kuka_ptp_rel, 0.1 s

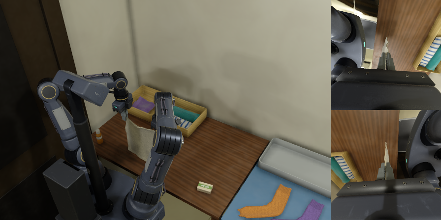R joints -26 4 7 107 -12 75 -53, 328 -86 272, 1 13 -99, -100 0 -1, 3. L joints -1 3 31 105 -18 84 -47, 327 134 283, -1 0 -100, 99 11 -1, 3. Torso joints 493. Base. Camera -607 -828 1376, 62 47 -63, 57 -82 -5

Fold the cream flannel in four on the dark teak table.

R: PTP_REL {A1 -0.47, A2 0.22, A3 0.28, A4 -0.25, A5 -0.84, A6 0.85, A7 0.90}
R: GRIP(0.3)
L: PTP_REL {A1 0.14, A2 -0.06, A3 -0.08, A4 0.17, A5 -0.02, A6 -0.13, A7 -1.73}
L: GRIP(0.0)
